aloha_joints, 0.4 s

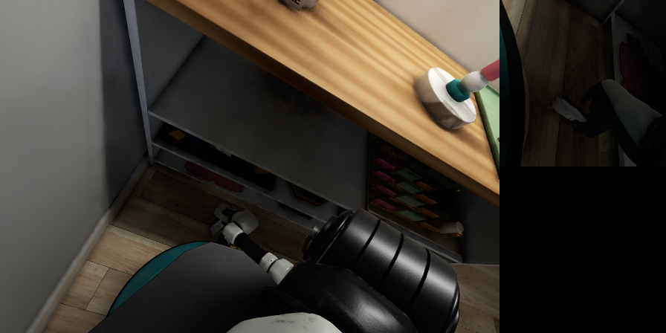R joints 1 9 69 11 -20 -7, 223 -308 83, -28 -5 -96, 96 2 -28, 24, tips 15 20 124, 15 74 125, 6 44 74, -10 40 66, -21 39 59. Torso joints 14. Base. Head -46 46. Camera 276 -60 1017, 7 -50 -87, -62 -70 35
[0.021, 0.153, 1.202, 0.199, -0.347, -0.121, 0.25, 0.015, 0.020, 0.124, 0.015, 0.074, 0.125, 0.006, 0.044, 0.074, -0.010, 0.040, 0.066, -0.021, 0.039, 0.059, 0.014, 0.000, 0.000, 0.000, -0.798, 0.801]

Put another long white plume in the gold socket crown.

[0.141, 0.191, 0.978, 0.605, -0.255, -0.496, 0.30, 0.015, 0.017, 0.124, 0.015, 0.077, 0.125, 0.006, 0.044, 0.075, -0.010, 0.040, 0.067, -0.021, 0.039, 0.060, 0.014, 0.000, 0.000, 0.000, -0.798, 0.801]
